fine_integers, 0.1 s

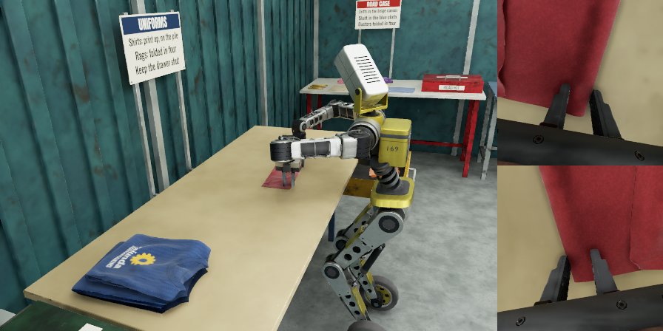R 403 -152 834, 0 2 -100, 99 11 0, 28. L 376 96 836, 0 -2 -100, -99 -10 0, 28. Base. Camera -182 1711 1620, 40 -84 -37, -91 -41 -5
40322,-15216,83443,-20873,-23261,-266,2794,37602,9635,83562,23187,-20970,215,2800,0,0,0

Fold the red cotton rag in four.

40288,-15122,82914,-20870,-23253,-264,2800,37629,9541,83167,23186,-20972,221,2800,-13,0,0
